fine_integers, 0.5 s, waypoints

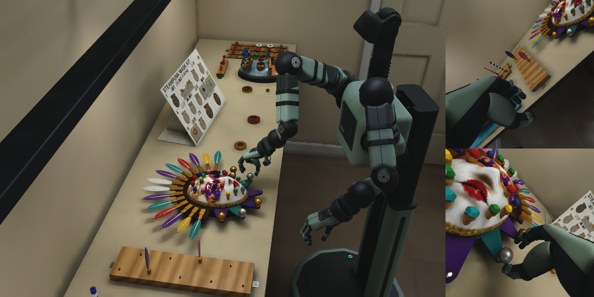R 460 -75 77, 1 1 -100, 83 -55 0, 41, tips 12 13 104, 20 66 105, 5 67 105, -8 34 56. L 354 440 239, 0 0 -100, -98 18 0, 27, tips 13 -20 104, 18 -58 105, 3 -59 105, -10 -59 102. Base. Camera 708 1356 1249, -8 -80 -59, -99 11 -1
46014,-7490,7714,-27647,-14860,-160,4114,1217,1279,10445,2011,6633,10541,483,6674,10516,-824,3383,5567,35352,43981,23936,-20097,24122,63,2655,1263,-1963,10432,1761,-5843,10533,296,-5915,10487,-1038,-5896,10205,0,0,0

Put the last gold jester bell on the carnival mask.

44473,-24664,9143,-22629,-21791,-8,4357,1224,1130,10445,2010,6746,10540,480,6783,10514,-826,3383,5577,35309,43787,24028,-20099,24123,51,2631,1259,-1934,10434,1757,-5885,10531,299,-5921,10484,-1033,-5912,10264,-5,-12,-2
